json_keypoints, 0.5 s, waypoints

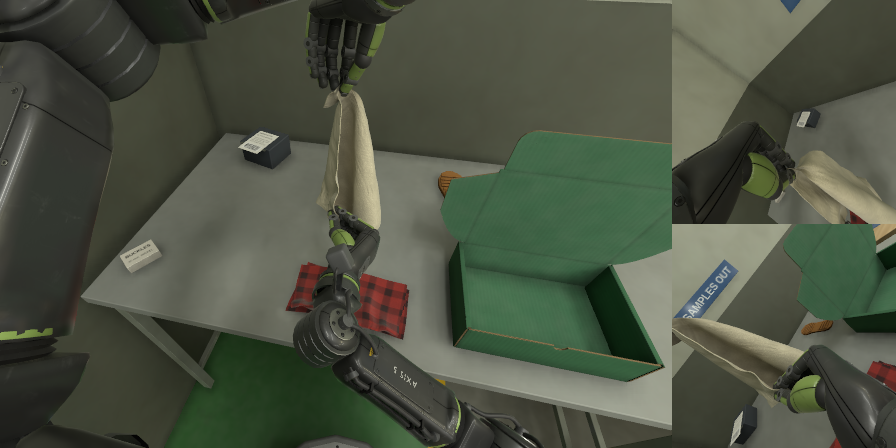R 465 92 223, 80 60 -7, 58 -80 -14, 0, tips 14 40 125, 22 48 125, 3 46 125, -12 47 121, -27 49 109. L 536 102 424, 3 24 -97, -79 -59 -17, 0, tips 15 -34 123, 21 -47 125, 5 -44 124, -13 -47 122, -28 -49 110. Base. Head 12 47. Camera 101 17 596, 67 14 -73, 21 -98 0
{"right": {"points": [368.9, 20.1, 231.9, 458.8, 99.8, 224.4, 470.5, 83.9, 221.6], "thumb": [14.3, 40.4, 125.0], "index": [21.7, 48.2, 125.0], "middle": [3.4, 46.4, 125.2], "ring": [-12.0, 47.3, 121.5], "little": [-27.3, 49.1, 109.3]}, "left": {"points": [532.6, 73.2, 540.3, 528.2, 96.0, 422.2, 543.9, 107.8, 425.6], "thumb": [15.1, -33.8, 123.5], "index": [21.5, -46.9, 124.5], "middle": [4.8, -44.0, 123.9], "ring": [-12.8, -46.8, 121.5], "little": [-27.5, -49.1, 109.5]}, "base": [0.0, 0.0, 0.000], "head": [0.209, 0.816]}

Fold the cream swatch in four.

{"right": {"points": [346.2, 15.4, 246.9, 436.0, 95.3, 239.5, 448.0, 79.0, 236.5], "thumb": [19.0, 71.6, 110.8], "index": [18.8, 31.8, 117.5], "middle": [4.8, 39.0, 121.2], "ring": [-12.0, 47.2, 121.5], "little": [-28.0, 49.4, 109.3]}, "left": {"points": [532.4, 73.0, 540.6, 528.0, 95.8, 422.5, 543.8, 107.6, 425.9], "thumb": [17.8, -59.7, 112.5], "index": [18.7, -31.6, 117.1], "middle": [4.9, -38.3, 120.6], "little": [-27.5, -49.0, 109.5]}, "base": [-0.1, -0.1, 0.000]}
